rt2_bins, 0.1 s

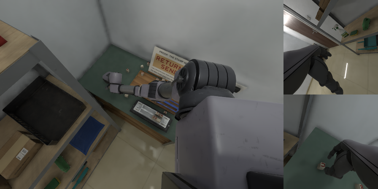R 483 -521 856, 5 -1 -100, 79 -61 4, 15, tips 15 26 124, 22 68 126, 5 43 74, -11 40 66, -27 38 60. L 277 280 932, -1 34 -94, -92 -37 -13, 96, tips 15 12 123, 26 -105 124, 5 -106 125, -16 -106 122, -40 -102 103. Base. Head -83 66. Camera 167 -59 1751, 5 -40 -91, -99 -12 0

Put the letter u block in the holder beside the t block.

0 128 128 125 130 127 127 217 128 128 128 128 128 128 128 128 128 128 128 128 128 128 128 128 128 128 128 128 128 0 128 128 128 128 128 128 128 128 128 128 128 128 128 128 128 128 128 128 128 128
